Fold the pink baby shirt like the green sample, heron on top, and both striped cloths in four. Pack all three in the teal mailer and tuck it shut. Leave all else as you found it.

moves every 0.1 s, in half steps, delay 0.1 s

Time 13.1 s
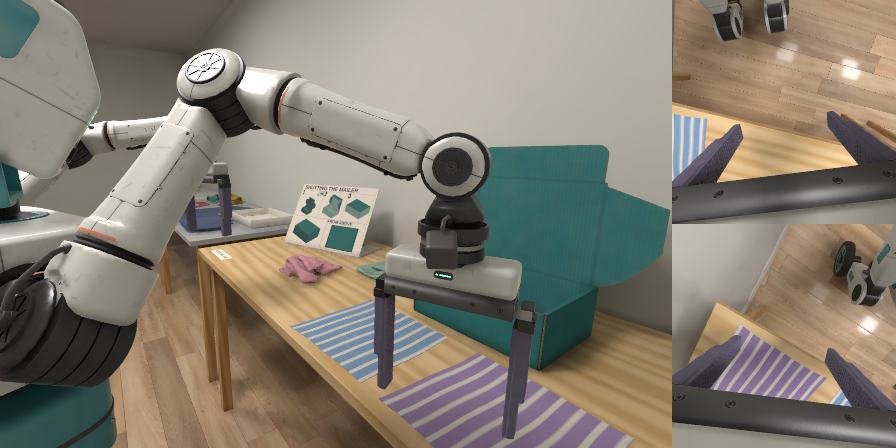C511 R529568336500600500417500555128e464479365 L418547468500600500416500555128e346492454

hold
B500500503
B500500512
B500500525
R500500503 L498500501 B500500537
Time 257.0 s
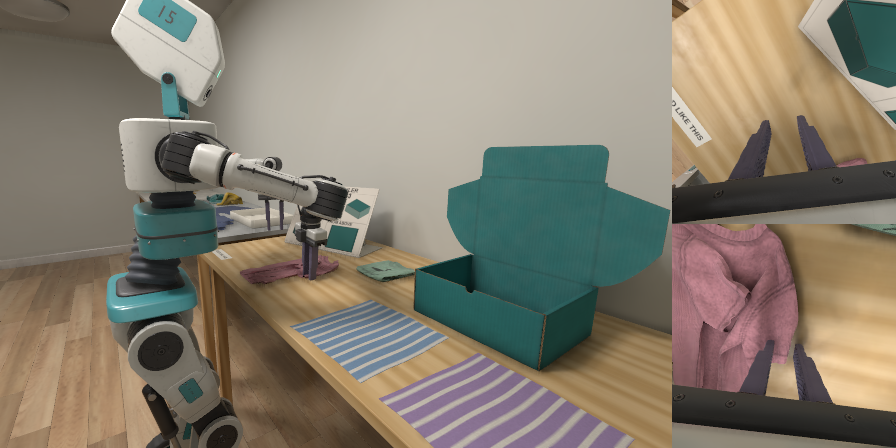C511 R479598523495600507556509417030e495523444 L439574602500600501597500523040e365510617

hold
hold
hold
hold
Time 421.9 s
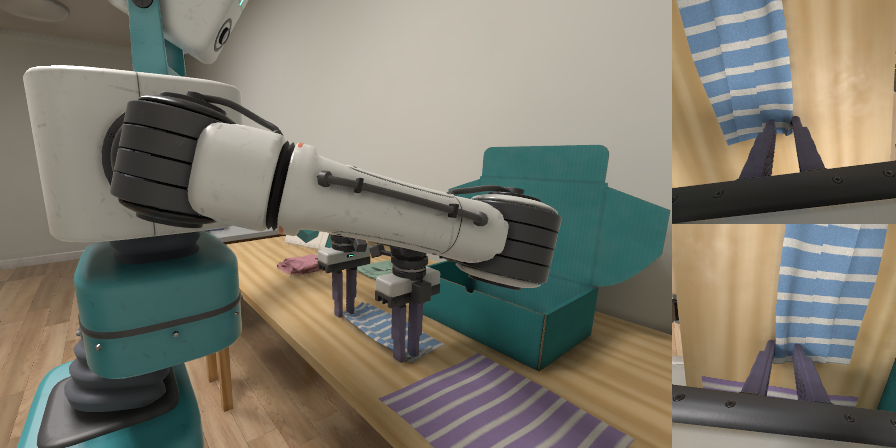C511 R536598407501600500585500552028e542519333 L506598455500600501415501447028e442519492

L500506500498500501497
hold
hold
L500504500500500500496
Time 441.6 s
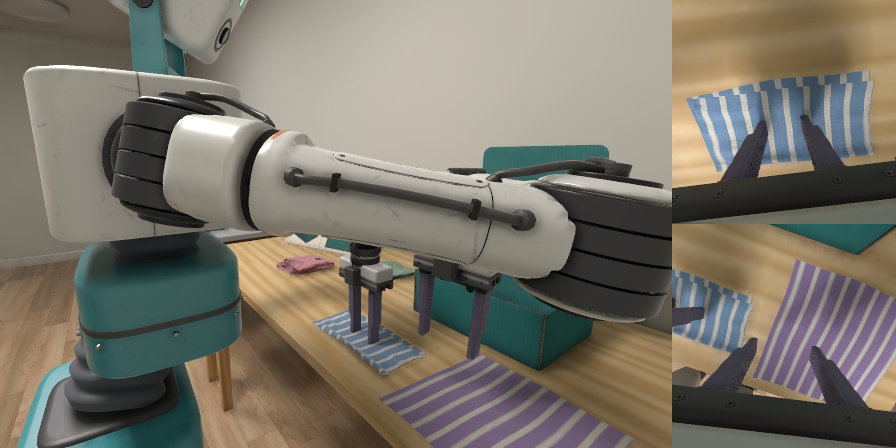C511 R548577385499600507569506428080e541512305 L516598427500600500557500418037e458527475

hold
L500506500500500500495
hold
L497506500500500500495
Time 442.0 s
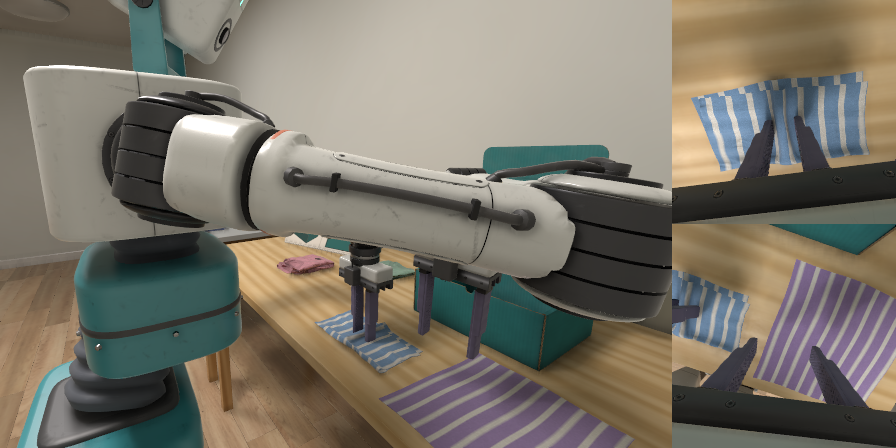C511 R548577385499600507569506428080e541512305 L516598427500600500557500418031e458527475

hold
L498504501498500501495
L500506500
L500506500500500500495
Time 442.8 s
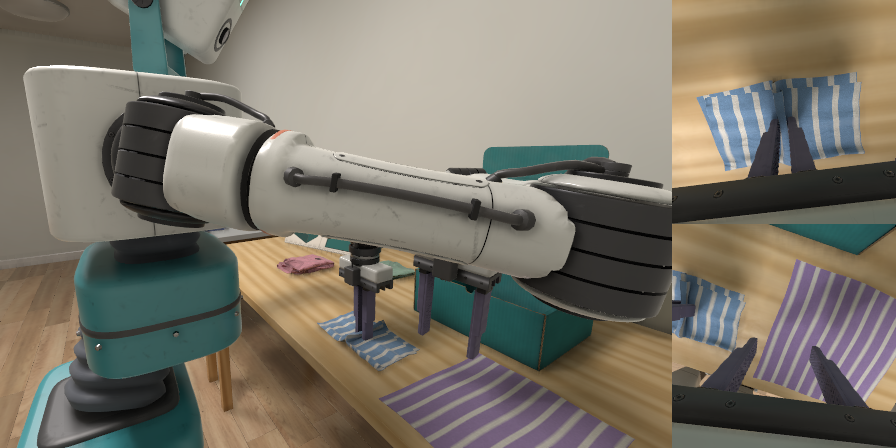C511 R548577385499600507569506428080e541512305 L516598428500600500557500418013e458527475

hold
L500504500500500500494
L498506501500500500494
L498506501500500500495
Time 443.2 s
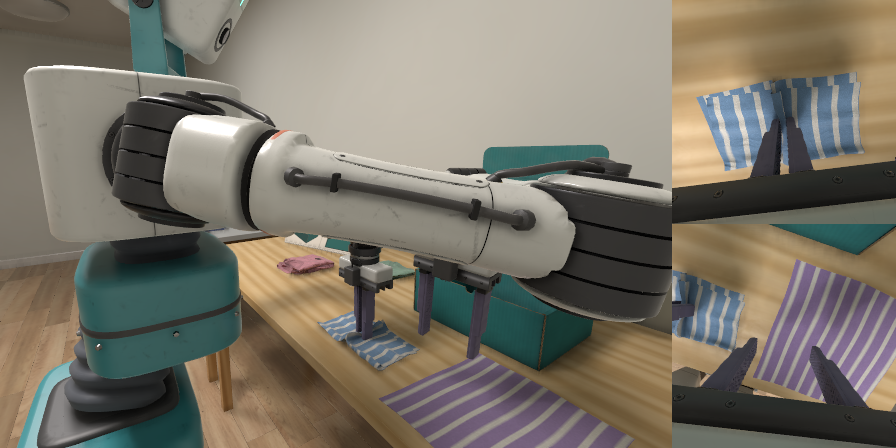C511 R548577385499600507569506428080e541512305 L516598427501600500557500418010e458527475

L498504501501500502495
L498504501500500503495
hold
hold
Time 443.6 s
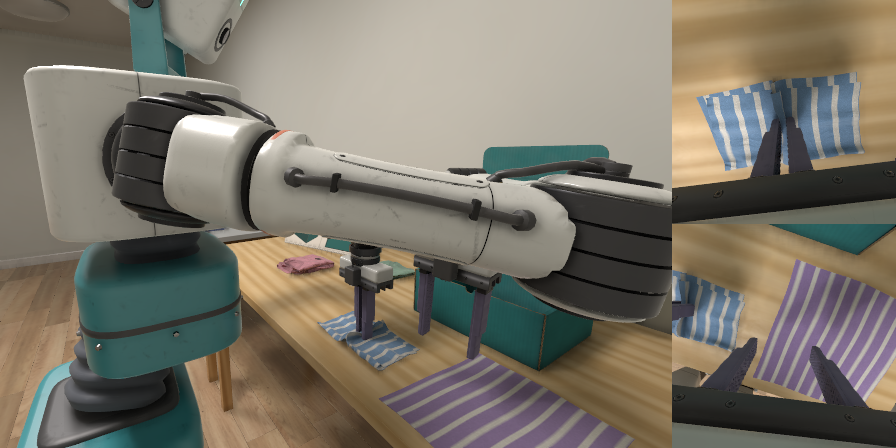C511 R548577385499600507569506428080e541512305 L516598427500600500557500418010e458527475

hold
L498506501
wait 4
L500492500
L498482501
L500460500
L499442498502498499500
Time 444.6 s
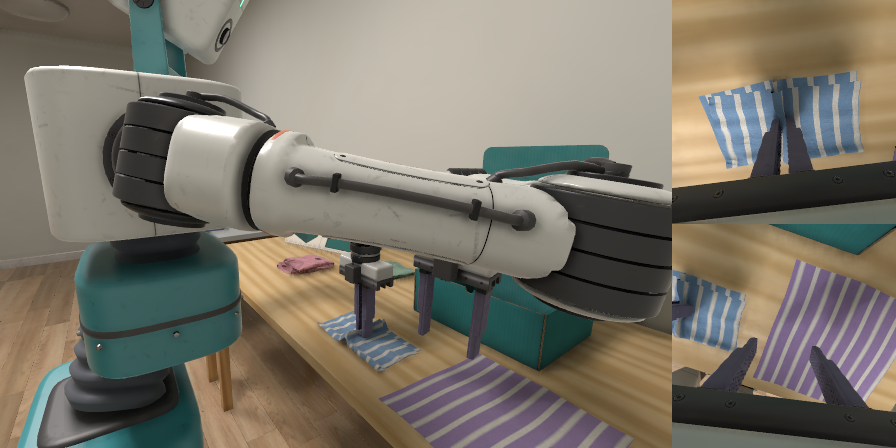C511 R548578385499600507569506428080e541512305 L516595428500600500557500418009e459525476

L497434500
L498436501
L498436501
L498436504
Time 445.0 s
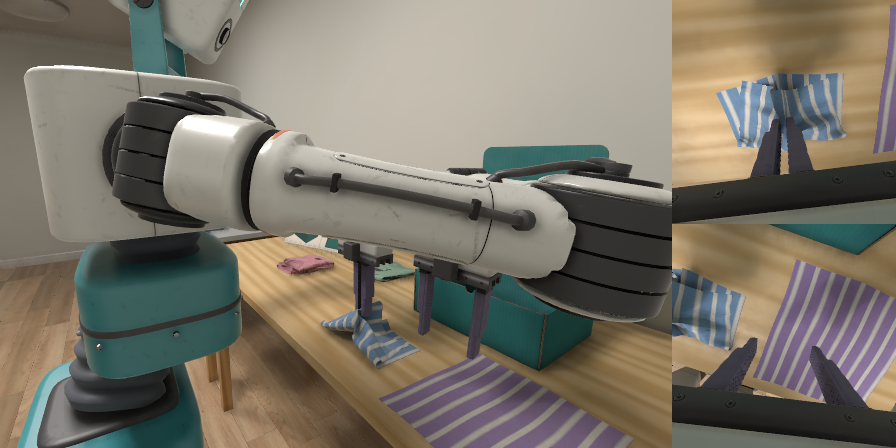C511 R548577385499600507569506428080e541512305 L516581428501600501558500418009e460518478

L493440511498502501500
L488444517
L488458517500502500500
L492474512e493474514
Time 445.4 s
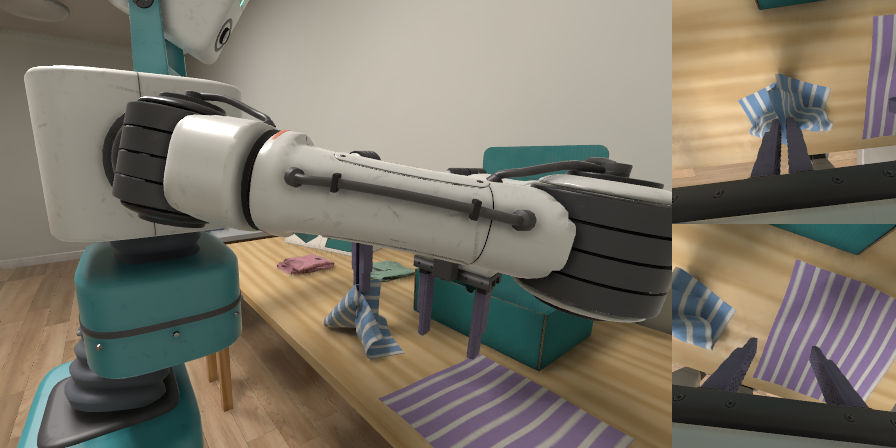C511 R548577385499600507569506428080e541512305 L514568430501600500557500418009e459513481

L494488505
L498498501
hold
hold
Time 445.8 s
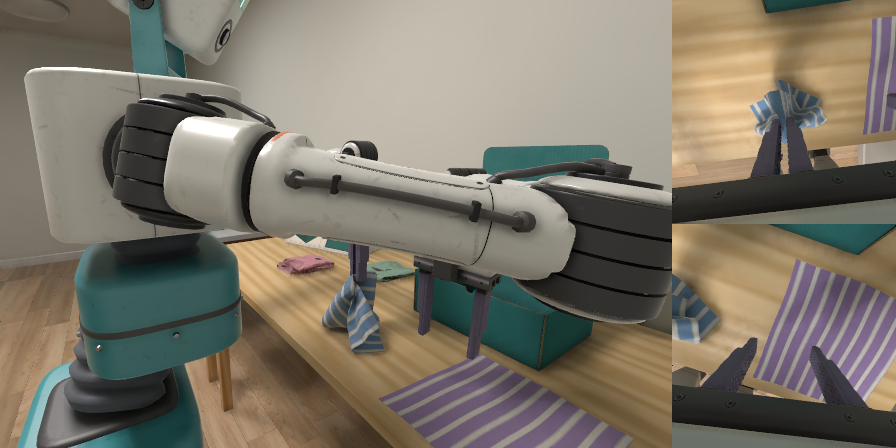C511 R548577385499600507569506428080e541512305 L513566431500600500557500418009e458510482

hold
L500500500
hold
hold
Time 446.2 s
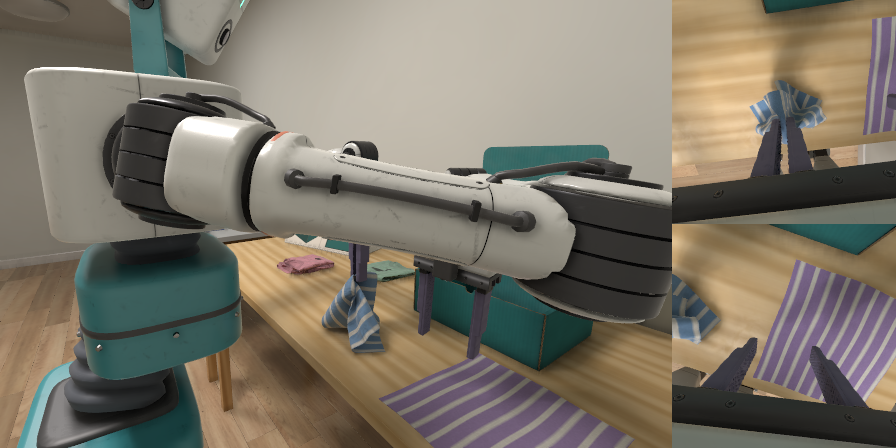C511 R548577385499600507569506428080e541512305 L513566431500600500557500418009e458510482

hold
hold
L503508497
L506518492
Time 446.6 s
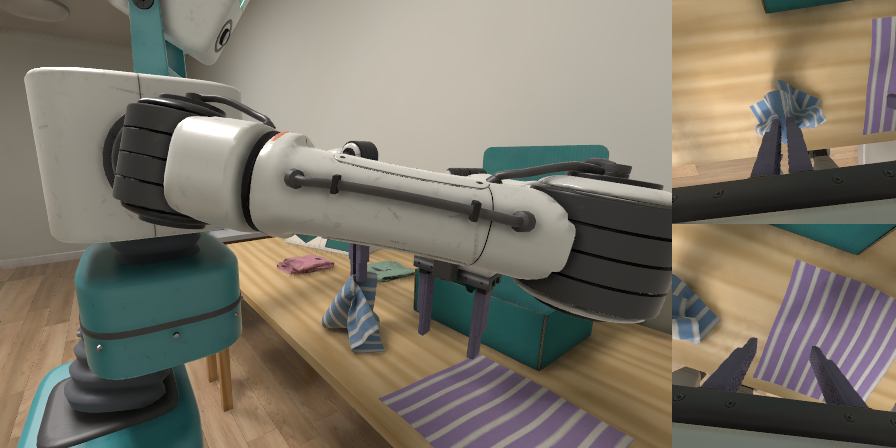C511 R548577385499600507569506428080e541512305 L513566431500600500557500418009e458511481

L510534487
L513550484500498500500
L510558487
L505558491
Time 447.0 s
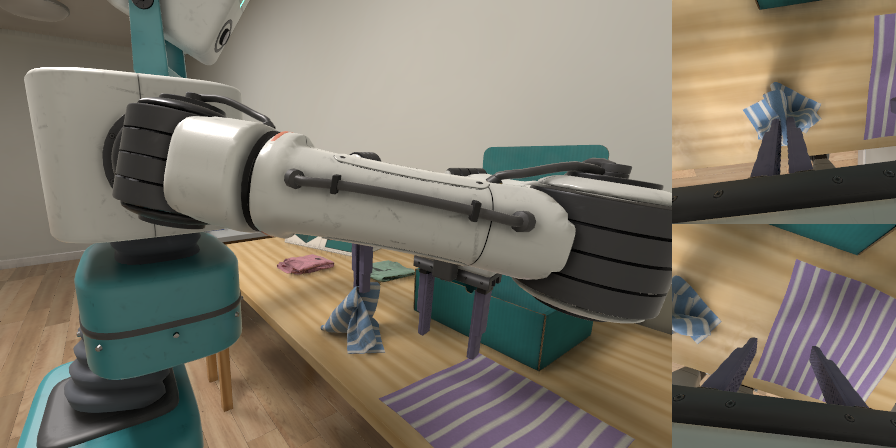C511 R548577385499600507569506427080e541512305 L515575429500600500557500418009e460515478

L503560495
L503560497
L500562500
L500558500
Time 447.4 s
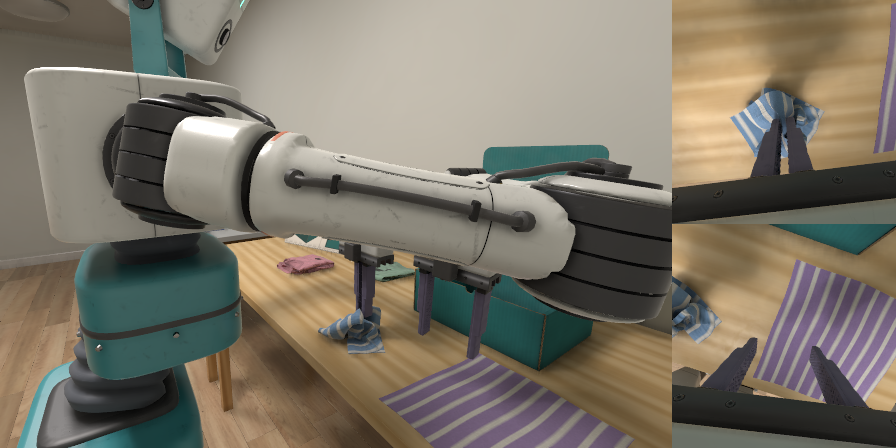C511 R548577385499600507569506428080e541512305 L516588427500600500557500418009e459522477

L500542500
L500524500
L500512500
hold
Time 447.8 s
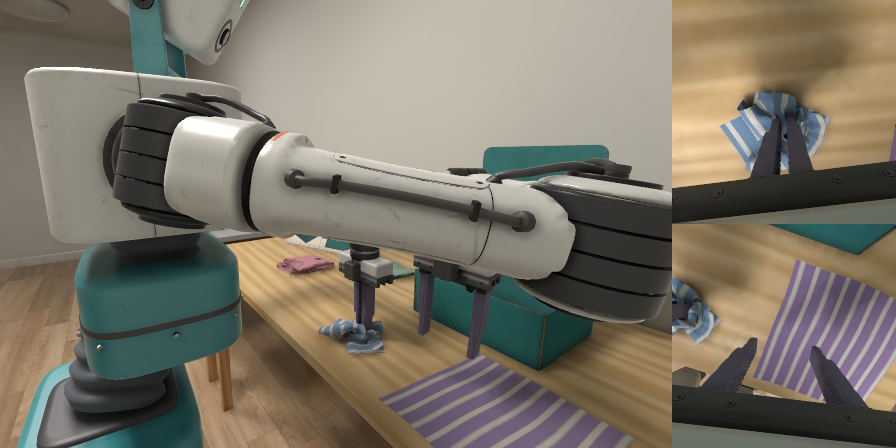C511 R548577385499600507569506428080e541512305 L516596428500600500557500418009e459525476

hold
hold
L500496500498500501522
L498490501
L498480501
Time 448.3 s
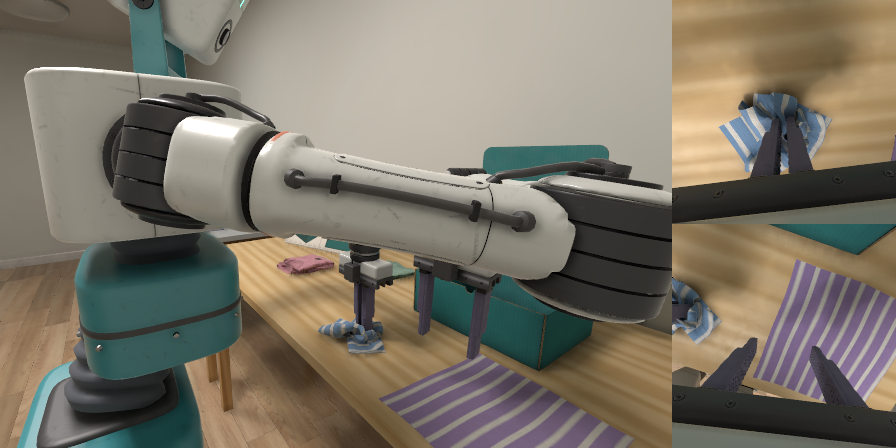C511 R548578385499600507569506428080e541512305 L516596427500600500557500418009e459524476

L500472500
L502462499
L500458500500500500514
L500462500
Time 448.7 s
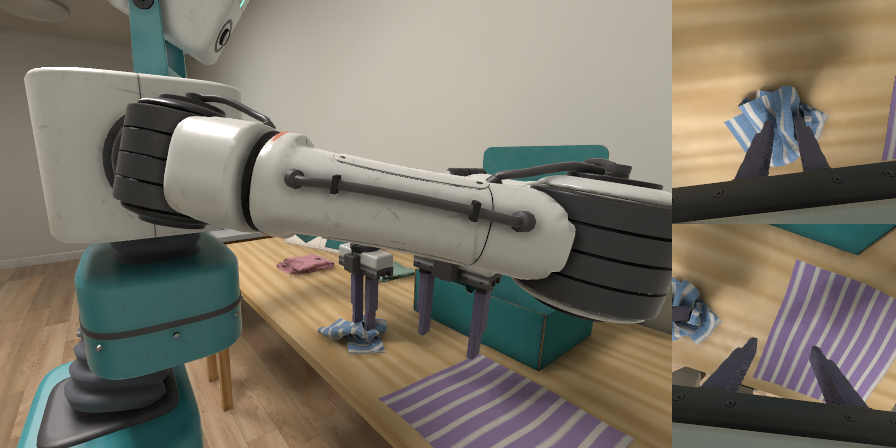C511 R548578385499600507569506428080e541512305 L516589427500600500557500418040e459521477

L500472500
L500484500
hold
hold
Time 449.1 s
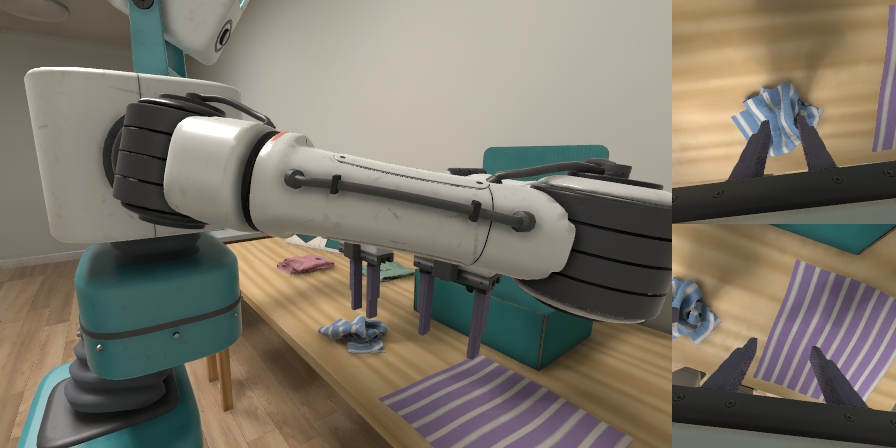C511 R548577385499600507569506428080e541512305 L516584428500600500557500418041e460519478

hold
L498498501501504502500
L495496504501510502500
L490494510500520500500
L485490517500528500500
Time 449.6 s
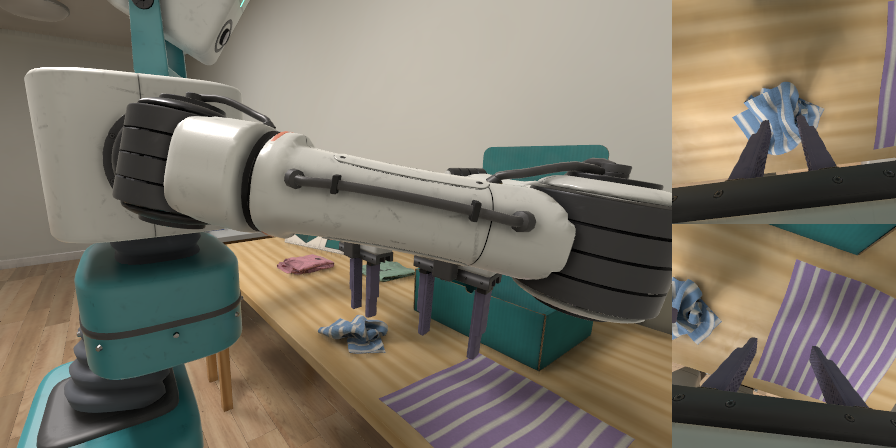C511 R548578385499600507569506428080e541512305 L515583428499600500553500415041e459518479

L485490517500532500500
L484494515500532500500
L484496515500532500500
L484496515500532500500
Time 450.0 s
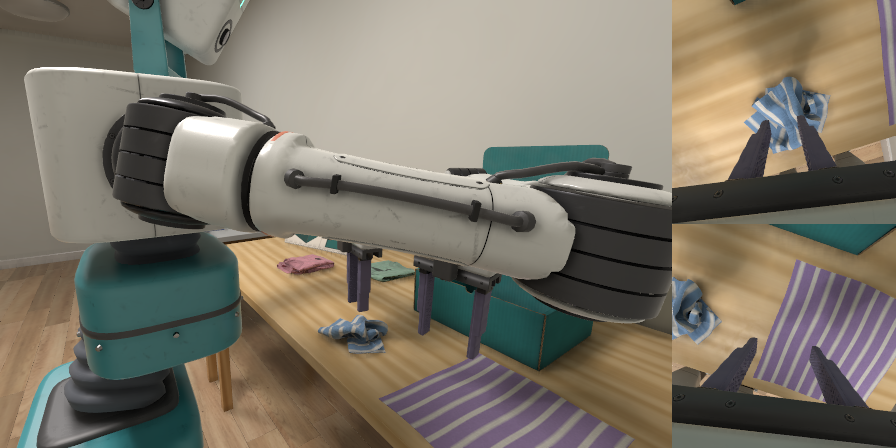C511 R548578385499600507569506428080e541512305 L512581432500600500531500405041e456517482

L486498514500530500500
L487498513500530500506
L487498513500532500500
L487500513500532500500
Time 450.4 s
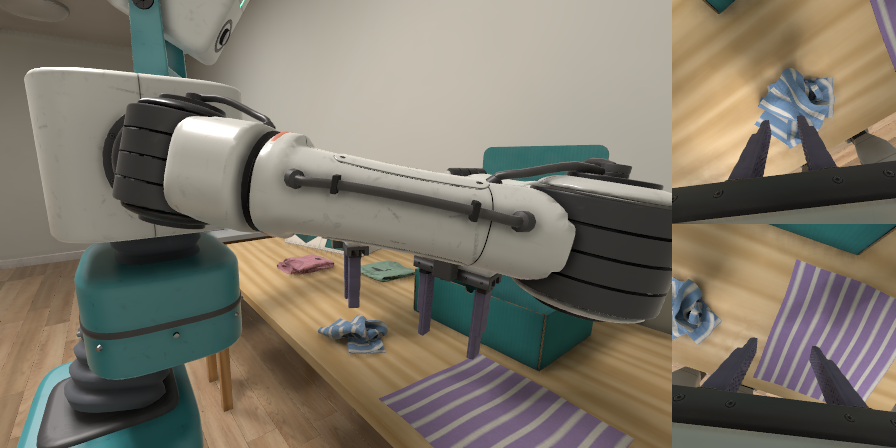C511 R548578385499600507569506428080e541512305 L509581435500600500507500400041e452515486

L487504513500530500500
L487506513501530502500
L486510511501532502500
L487514513500532500500
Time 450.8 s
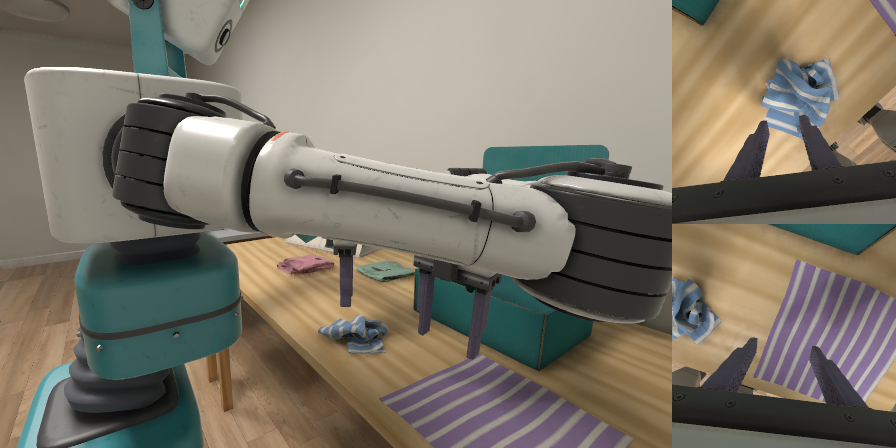C511 R548577385499600507569506428080e541512305 L506582438500600501482501402047e450515488

L489520512500532500500
L488522510500532500500
L488526510498530501500
L489526509498528501500
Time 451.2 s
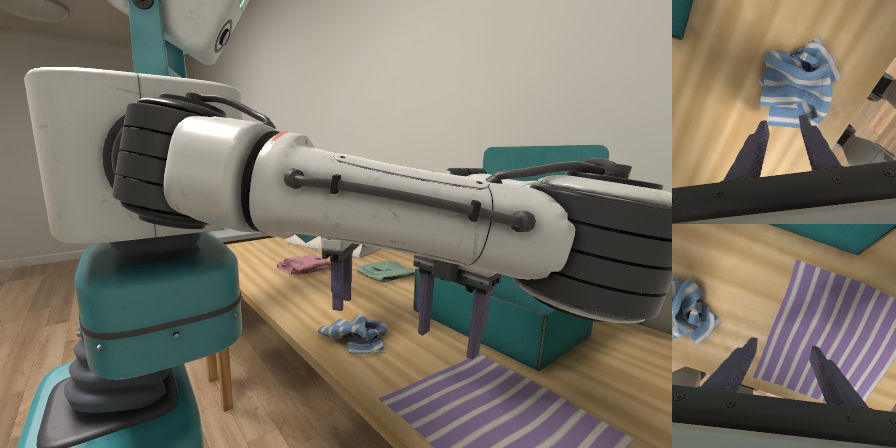C511 R548578385499600507569506428080e541512305 L503586441500600501459501409047e446517490

L492520506500522500500
L495512504500514500500
L498506501500506500500
hold
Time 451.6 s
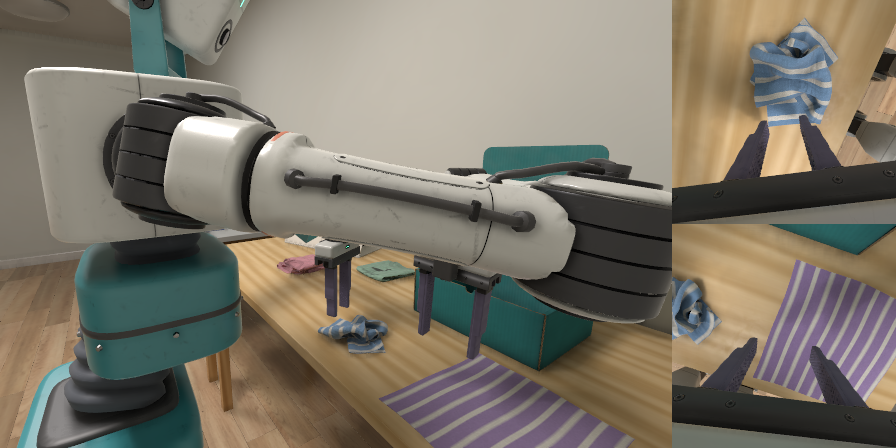C511 R548577385499600507569506428080e541512305 L502590442500600500446500416047e445518490

hold
hold
L498510501
L497520503
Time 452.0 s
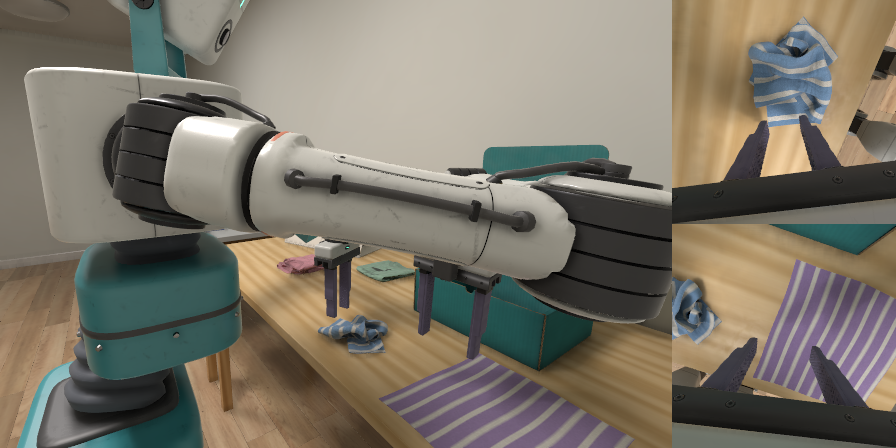C511 R548577385499600507569506428080e541512305 L502591442500600500446500416047e445518490

L497524503
L498522501
L498514501
hold
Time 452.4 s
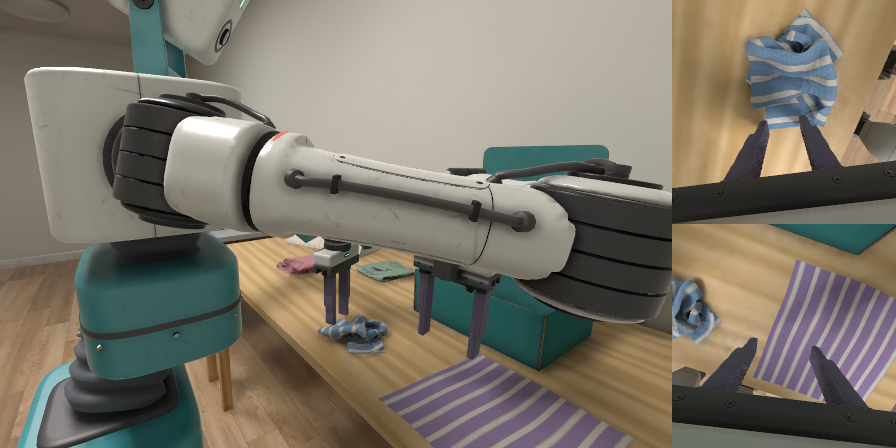C511 R548577385499600507569506428080e541512305 L501595442500600500446500416047e444520490

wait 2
L500502500
L500504500
L500506500
L500510500
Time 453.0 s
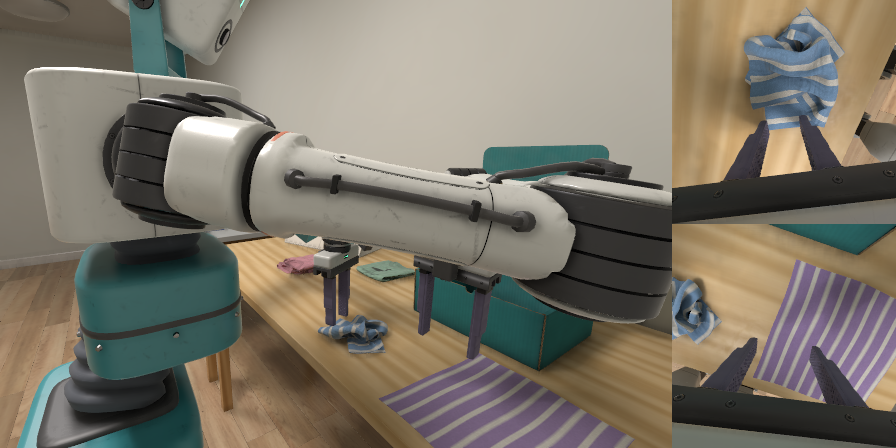C511 R548577385499600507569506428080e541512305 L501596442500600500446500416047e444520490

L500512500
L500512500
L500510500
L500508500499500498500
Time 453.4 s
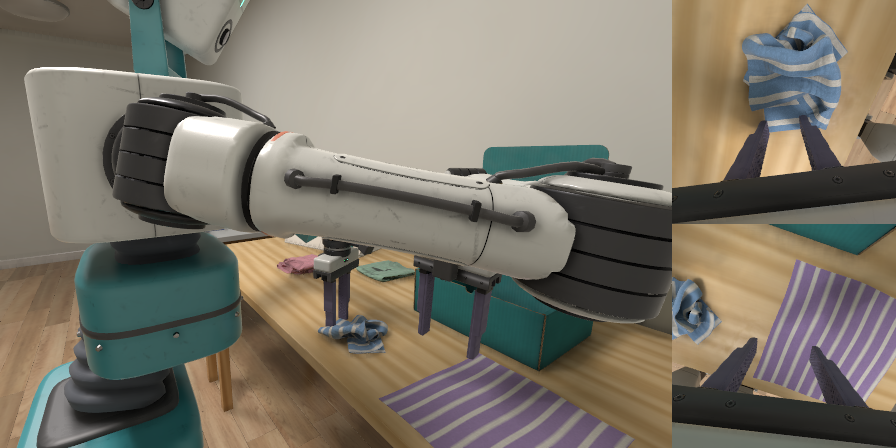C511 R548577385499600507569506428080e541512305 L501598442500600500446500416047e444521490

L500500500500500500500
hold
hold
hold
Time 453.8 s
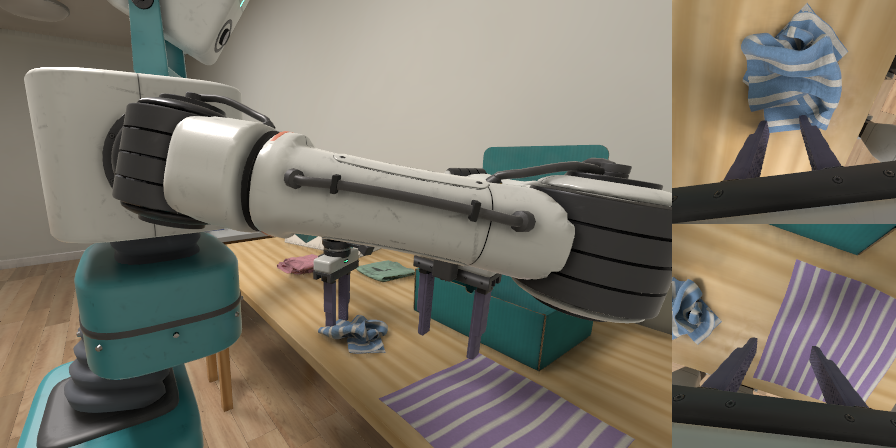C511 R548578385499600507569506428080e541512305 L501598442500600500446500416047e444521490

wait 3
L500502500
L500504500
hold
L500504500499500498493
hold
L500506500
hold
